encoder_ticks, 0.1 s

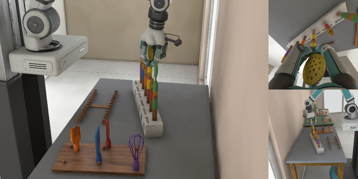R joints -5 16 115 6 58 161, 490 58 234, -15 7 -99, -93 -35 12, 6, tips 0 -10 144, 10 -3 144, 7 8 145, -6 10 145, -11 -4 145. Torso joints 663. Base. Camera 723 -1164 669, -22 89 -41, 97 24 0
1995,2233,3351,2116,2703,3879,6,0,-10,144,10,-3,144,7,8,145,-6,10,145,-11,-4,145,663,0,0,2048

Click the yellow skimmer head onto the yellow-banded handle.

1996,2230,3349,2116,2710,3879,4,0,4,135,-12,4,127,-8,-11,128,8,-10,128,11,4,128,663,0,0,2048
